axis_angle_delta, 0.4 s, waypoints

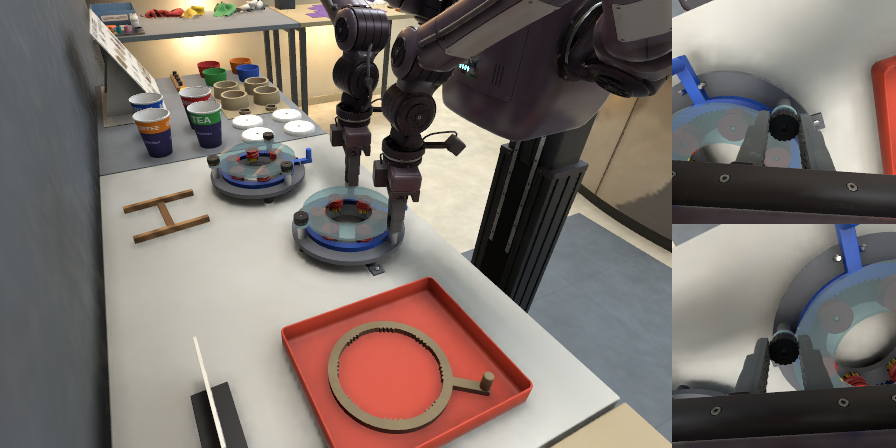R 350 -87 83, 0 0 -100, 28 96 0, 26. L 350 84 82, 0 0 -100, 40 92 0, 26. Base. Camera 714 591 519, -35 -73 -59, -90 43 1

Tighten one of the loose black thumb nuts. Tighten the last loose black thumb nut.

right position: 0.2 -0.1 -0.1; rotation: 0.00 0.00 -1.00 51.0; gripper: 0.9
left position: 0.0 0.0 0.1; rotation: 0.01 0.00 -1.00 50.9; gripper: 0.9
base: 0.0 0.0 0.0
